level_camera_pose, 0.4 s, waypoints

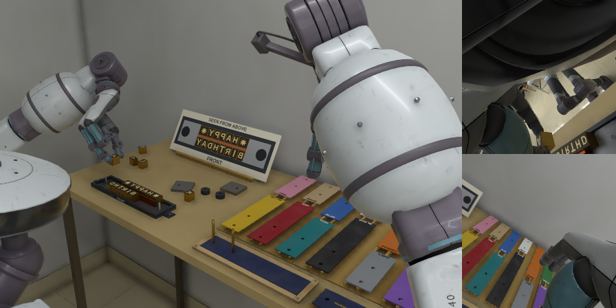R 176 275 671, 0 100 0, 64 0 77, 119, tips 21 -14 152, 30 130 154, 6 130 155. L -308 445 1074, 47 83 -32, 45 8 89, 8, tips 22 -38 153, 24 -77 154, 9 -56 79. Base. Camera 562, 0 38 92, 100 -1 0
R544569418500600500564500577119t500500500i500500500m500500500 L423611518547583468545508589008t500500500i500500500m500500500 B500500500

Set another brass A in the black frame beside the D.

R544569417 L420612521544583465552508585000t501490497i501510497
